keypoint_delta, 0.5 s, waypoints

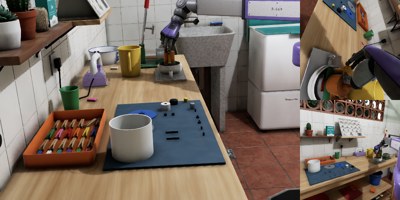R 75 369 1860, -21 96 21, -50 8 -86, 22, tips 15 29 121, 25 67 123, 6 64 123, -8 30 73, -17 31 63. Base. Camera 513, -2 32 95, 100 6 0

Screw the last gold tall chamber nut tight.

R501500500490501483508498512t500503501i499495500m501496501r500501505l499502508 B500500500
